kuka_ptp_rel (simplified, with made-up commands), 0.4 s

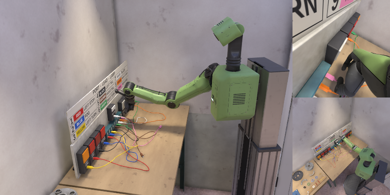R joints 40 30 67 -101 90, 581 -477 82, 22 18 -96, -24 -94 -24, 12, tips 17 28 106, 17 66 108, 7 44 65, -10 42 58. Torso joints 705. Base. Camera 501 1162 877, -3 -92 -39, -100 5 -4

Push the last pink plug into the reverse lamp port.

PTP_REL {A1 -11.93, A2 2.39, A3 24.09, A4 -6.12, A5 -20.74}
GRIP(13.6)
SET_middle({middle_x -0.6, middle_y -0.6, middle_z 5.3})
SET_ring({ring_x 0.0, ring_y -1.0, ring_z 4.4})
